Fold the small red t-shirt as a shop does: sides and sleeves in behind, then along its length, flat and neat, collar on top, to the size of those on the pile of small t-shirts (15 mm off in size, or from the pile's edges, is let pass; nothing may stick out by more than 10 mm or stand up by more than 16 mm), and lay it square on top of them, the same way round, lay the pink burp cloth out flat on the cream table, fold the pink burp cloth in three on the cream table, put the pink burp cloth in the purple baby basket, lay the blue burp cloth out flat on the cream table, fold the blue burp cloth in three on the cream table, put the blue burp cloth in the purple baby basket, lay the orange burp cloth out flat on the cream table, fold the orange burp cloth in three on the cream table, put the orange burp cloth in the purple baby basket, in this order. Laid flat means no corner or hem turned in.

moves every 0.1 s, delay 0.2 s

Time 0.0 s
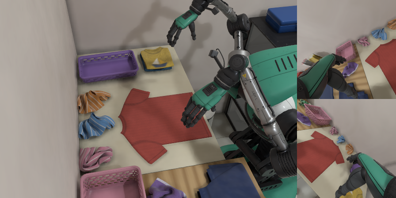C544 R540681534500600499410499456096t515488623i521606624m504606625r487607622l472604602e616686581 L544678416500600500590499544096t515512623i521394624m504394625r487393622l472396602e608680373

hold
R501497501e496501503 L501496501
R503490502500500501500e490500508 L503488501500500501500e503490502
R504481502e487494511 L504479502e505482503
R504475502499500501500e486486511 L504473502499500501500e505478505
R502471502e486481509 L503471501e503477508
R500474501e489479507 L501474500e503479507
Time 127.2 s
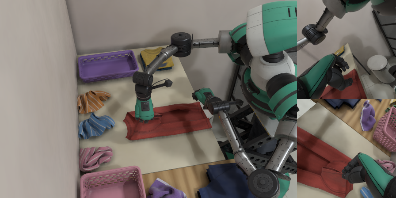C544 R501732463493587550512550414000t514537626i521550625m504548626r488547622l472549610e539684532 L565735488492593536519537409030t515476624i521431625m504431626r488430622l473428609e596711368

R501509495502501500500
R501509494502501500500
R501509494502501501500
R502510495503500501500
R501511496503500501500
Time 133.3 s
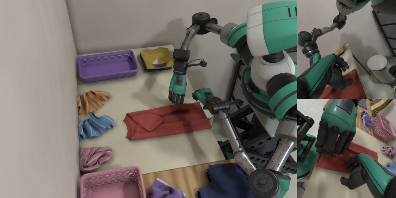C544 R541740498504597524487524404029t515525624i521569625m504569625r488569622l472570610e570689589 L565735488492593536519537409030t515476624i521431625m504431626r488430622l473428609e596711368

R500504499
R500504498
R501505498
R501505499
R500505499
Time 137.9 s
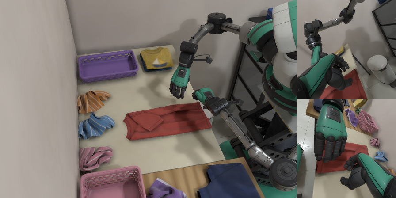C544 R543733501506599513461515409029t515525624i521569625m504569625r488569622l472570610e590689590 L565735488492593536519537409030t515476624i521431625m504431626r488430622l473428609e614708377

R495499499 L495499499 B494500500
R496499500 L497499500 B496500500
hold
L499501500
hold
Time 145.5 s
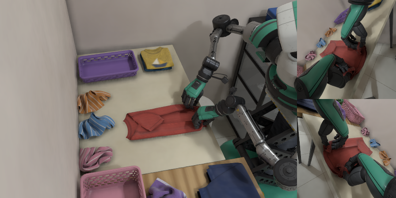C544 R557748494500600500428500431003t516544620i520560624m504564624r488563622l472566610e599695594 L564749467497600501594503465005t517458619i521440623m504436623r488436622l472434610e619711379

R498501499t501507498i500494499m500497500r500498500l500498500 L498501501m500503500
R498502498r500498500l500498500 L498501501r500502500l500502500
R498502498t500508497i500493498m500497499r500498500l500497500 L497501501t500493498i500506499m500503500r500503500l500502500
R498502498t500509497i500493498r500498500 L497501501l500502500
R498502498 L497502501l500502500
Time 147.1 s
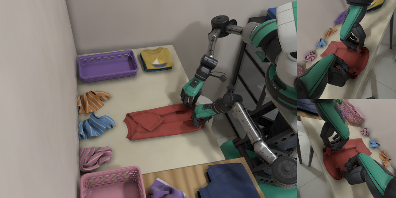C544 R555744493502600500428502431000t517544622i521559625m504559624r488555622l472558610e597695593 L561745467500600501594501465000t516457621i521442624m504444624r488446622l472443610e617709380

R494483499500500497500t500511496e493492497 L494483499500500497500
R493482499501500497500t500512495 L492482499501500497500
R492481498501500497500r500499500l500499500 L492482498501500497500
R491481498500500496500i500489496m500496498 L491481498500500497500
R490483498500499496500 L490483498500500497500
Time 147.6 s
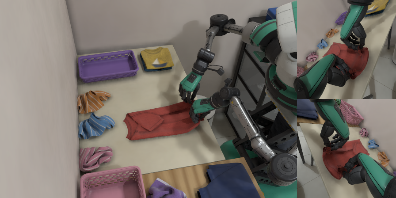C544 R553736493507600502428507431000t517544622i521559625m504559625r488555622l472557610e594692591 L558736467505600503594496465000t516457621i521442624m504444624r488446622l472443610e614706380

R490484498500500497500 L490484499501500497500
R490485497501500498500 L490486498501500497500
R490487498501500497500 L489486497500500497500
R490488498 L489488498500500497500
R490489498500500498500 L490489499501500498500
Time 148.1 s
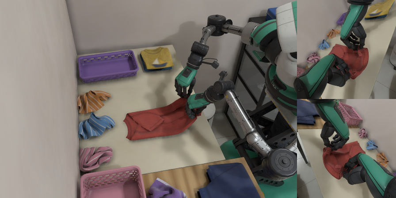C544 R547727492513599503429511431000t517543622i521559625m504559624r488554621l472556610e589690587 L553728465511599504593491465000t516457621i521442624m504444624r488446622l472443610e610702382

R490490498500500498500 L491490498e496492502
R491491498500500498500 L492491498500500499500
L495494499500500499500
R499498500
L500500500
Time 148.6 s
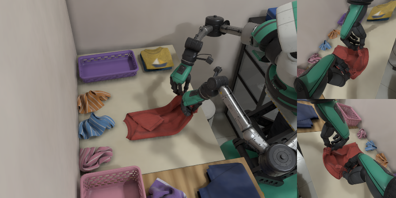C544 R542722491517598503429514431000t517543622i521559625m504559624r488554621l472556610e585689583 L548723465514599504593488465000t516457621i521442624m504444624r488446622l472443610e607698384

hold
hold
R495496499500500499500 L496496498500500499500
R490493499501500498500 L491492496501500497500
R488490499501500497500 L488489495501500496500
R487489499500500496500 L487488494501500497500
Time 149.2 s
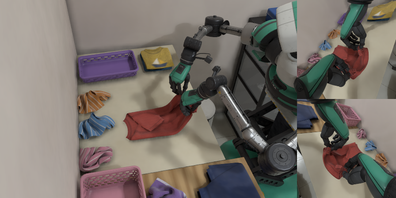C544 R541721491518598503429515431000t517543622i521559625m504559624r488554621l472556610e585689582 L547721464515599504593487465000t516457621i521442624m504444624r488446622l472443610e606697385

R487488499500500496500 L488488495500500497500
R489490499 L490491496500500497500
R494494499501500499500 L494494497
hold
hold
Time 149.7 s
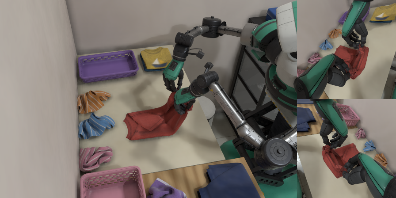C544 R535715490523597505430520431000t517543622i521559625m504559624r488554621l472556610e581687577 L541716461521598506592482465000t516457621i521442624m504444624r488446622l472443610e603694387

hold
hold
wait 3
B504500500
B510500500
B518500500
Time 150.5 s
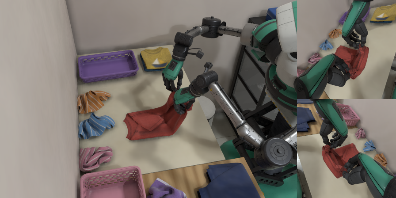C544 R535715490523597505430520431000t517543622i521559625m504559624r488554621l472556610e580687576 L541716461521598506592482465000t516457621i521442624m504444624r488446622l472443610e603694388

B524500500
B529500500
B531500500
B532501499
B532501499
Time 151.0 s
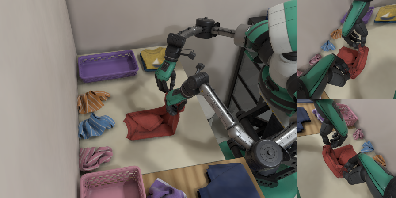C544 R525715488523597505430520431000t517543622i521559625m504559624r488554621l472556610e570687574 L531716459521598506592482465000t516457621i521442624m504444624r488446622l472443610e593694386

B530500500
B526500500
B520500500
B513500500
hold
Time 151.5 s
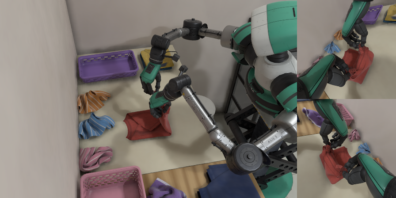C544 R509716485523597505430521432000t517543622i521559625m504559624r488554621l472556610e555687571 L515716456522597506592482465000t516457621i521442624m504444624r488446622l472443610e578694382

hold
hold
hold
hold
hold
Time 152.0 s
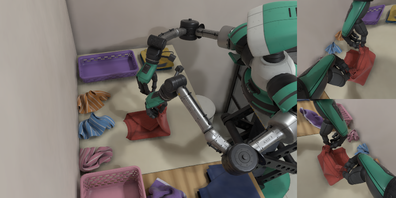C544 R506715484523597505430520432000t517543622i521559625m504559624r488554621l472556610e552687570 L513716455521598506592482465000t516457621i521442624m504444624r488446622l472443610e575694382

hold
R497501499500500499500 L496501499500500499500
R492504498500500497500 L492504498501500498500
R489507498501500496500 L489506498501500497500
R488507498501500497500 L488506498501500496500
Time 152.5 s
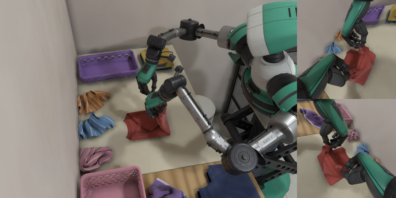C544 R506715484524597505430521432000t517543622i521559625m504559624r488554621l472556610e551687570 L512716455522597506592481465000t516457621i521442624m504444624r488446622l472443610e574694382

R488506497500500497500m500496499 L488506498500500496500
R488507497500500496500 L488507498501500497500
R488509498501500495500 L487509497501500496500
R487510497501500496500 L486510497501499496500
R487511497501500496500 L486511497501499496500l501501500
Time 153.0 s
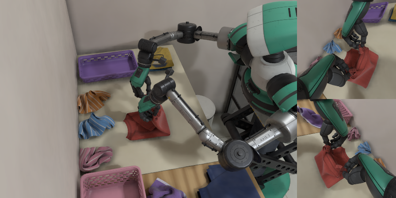C544 R499719483531595506432526432000t517543622i521559625m504558625r488554621l472556610e548688564 L506720454528596507590476464000t516457621i521442624m504444624r488446622l472443610e572694386

R487512498501500495500 L487511498501500496500t501490496
R487513498501500495500 L487512497501500496500
R488514497501500496500 L487513497501500496500
R489514497500500496500 L488514497500500496500i500509497m500502499
R490513498500500496500 L489513498500500496500
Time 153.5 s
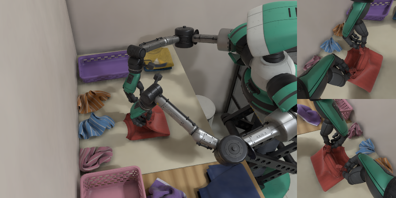C544 R493725481539592508435534432000t517543622i521558625m504558625r488554621l472556610e545690556 L499726453536593509588469464000t516457621i521442624m504444624r488446622l473444610e569695391

R491513498501500497500 L491512499501500497500
R492513498501500497500 L492512498501500497500
R493512498501500497500 L493512498501500497500t501489496
R494511499500500498500 L493511499
R495511499500500499500 L494510499500500499500r500501500
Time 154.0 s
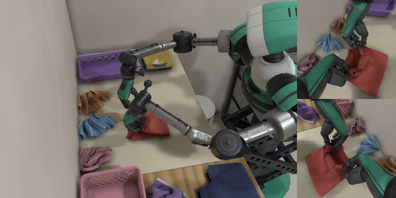C544 R487732480546588510437540433000t517543622i521558625m504558625r488554621l472556610e542691548 L494733451543589511585463463000t516457621i521442624m504444623r488446622l473444610e567695398

R496510499500500499500 L496509499500500498500i499510497m501502500
R498506499 L498505500
Ll500501500
L500500500t501488495m500503499r500501500
Li500510497
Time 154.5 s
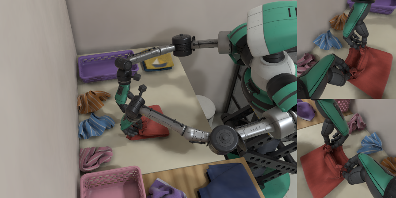C544 R485738479549587510439542433000t517543622i521558625m504558625r488554621l472556610e542693544 L491738451547588511584460463000t516457622i521442625m504445624r488447622l473444610e565695402

hold
Ll500501500
Lt501487495i499511496
R500499501500500499500
R500500501501500498500 L500499500500500499500m500503499r500501500
R500501500501500497500 L500500500500500497500
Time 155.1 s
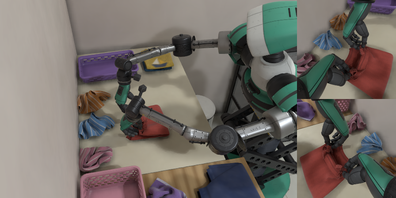C544 R485738479548587510439542433000t517543622i521558625m504558625r488554621l472556610e542693544 L491738451547588511584460463000t516457622i521443625m504445624r488448622l473446610e565695402

R500501499501500496500 L499501500501500495500
R500501500501500495500 L499501499501499495500l500501500
R500501501501499494500 L499501499501500495500
R499502501501500494500 L499501499501500495500
R499502500501500494500m500496498 L499502500501500494500
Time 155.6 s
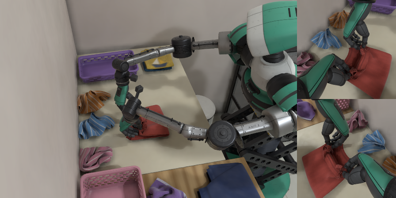C544 R485738480555583512442548434000t517543622i521558625m504558625r488554621l472556610e541692540 L491739451552584512581455463000t516457622i521443625m504446624r488449622l473447610e564694406

R500502500501500494500 L499502499501500494500
R501502500501500495500 L499501499501500494500
R500502500501500495500 L500501499501500495500
R500501500501500495500t500513495 L501500500500500497500
R500501500501500496500
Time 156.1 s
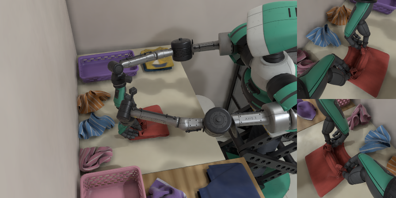C544 R485739480563576513447555435000t517543622i521558625m504558625r488554621l472556610e540691531 L491740450562577515576447462000t516457622i521443625m504446624r488449622l473447609e562689417

Rr500499500 Le499492512
Rl501499500 L500500500500500500500
L501499501
hold
hold
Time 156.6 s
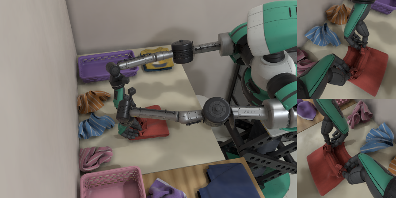C544 R484739480567573514450558436000t517543623i521558625m504558625r488553621l472556610e540688524 L491740450563576515575446462000t516457622i521443625m504446624r488449622l473447609e561684424

hold
hold
hold
R501499500 L500499500
hold
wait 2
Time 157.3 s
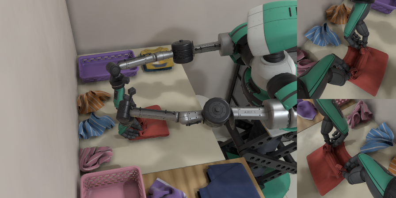C544 R485739480566573514450558436000t517543623i521558625m504558625r488553621l473555610e540688524 L491740450563576515575446462000t516457622i521443625m504446624r488449622l473447609e561684424

R500497501t500511495i499491497m500497499r500501500l499501500 L500496499t500489496i499509497m500501500r499499500l500498500e500504488
R500494502499500501500t499503498i499495498m500499499r500504500l499504500 L501494498500500501500t500496499i500505498m500499500r499496500l500496500e500508476
R499492503499500503500t499489501i500505500m500506500r500508500l500507500 L502493497500500502500t499510502i500495500m500491501r500489500l498489500
R499491503499500504500t498490502i500502500m500503501 L502491497500500504500t499508502i500498500m500495501r500493500l500493500
R500491504499500505500t499484502i500509501m500508501r500509500l500510500 L502492497499500505500t499515502i500492501m500491501r500492500l500491500
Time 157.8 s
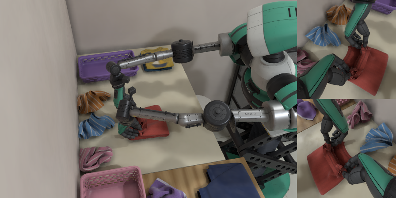C544 R485738481566574514449557435000t517543622i521558625m504558625r488554621l472556610e540689526 L491739450562577514575446462000t516457622i521443625m504445624r487447622l473445609e561686419

R499491504499500505500t499485501i500511500m500510500r500512500l500511500 L501491496499500505500t500514500i500489500m500490500r500489500l501490500
R499490505499500506500t500487500i500512500m500512500r500513500l501510500 L501490496499500506500t500514500i500487500m500487500l500487500
R500489505499500507500m500508500l500509499e501497523 L502490496499500506500r500490500l500490500
R500489505499500507500 L503489496499500506500r500494500
R501489505499500507500l500503500 L504489497499500507500
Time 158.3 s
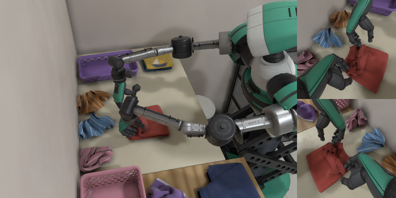C544 R484734482559580512445551434033t515523624i521571625m504571625r488571621l473571610e540689536 L491734448555582513580453463030t515476624i521430625m504430625r487431622l472429610e563689406

R501489504499500507500 L503490496499500507500
R501490504499500506500 L503491496499500506500
R501491504499500506500 L503491497499500506500
R502492504498500505500 L503492497499500505500
R502492504498500505500 L503492498499500504500
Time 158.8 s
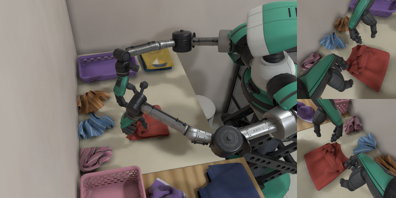C544 R484729485548587511439542433040t515519624i521574625m504574625r488575621l473577609e541688546 L492729446545589511585462464040t515480624i521426625m504426625r487425622l472424610e566690396

R501493504499500504500 L503493498499500504500
L502496498500500503500
hold
hold
hold
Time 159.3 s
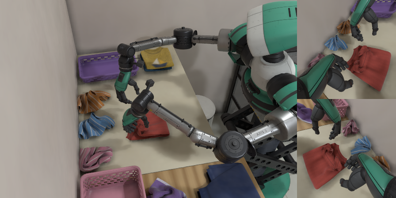C544 R484726486541591509436536432040t515519624i521574625m504574625r488575621l473577609e543688552 L493726445537592509588468464040t515480624i521426625m504426625r487425622l472424610e569690391

R501499500
hold
R502499500499501502500t500499500i500501500m500501500r500501500l500501500
R504499501498502506500
R506499503498503509500t500498500i500501500m500501500r500501500l500502500
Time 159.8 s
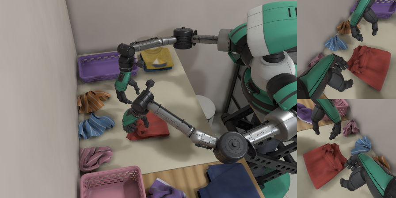C544 R484726486541591508436536432040t515519624i521574625m504574625r488575621l473577609e543688552 L493726445537592510588468464040t515480624i521426625m504426625r487425622l472424610e569690391

R507499503497504509500i500501500r500501500
R507499502496504509500t500498500i500502500m500502500r500502500l500502500
R506499501496503510500
R506500501497504511500t500498500i500502500m500502500r500502500l500502500
R507500501496504511500
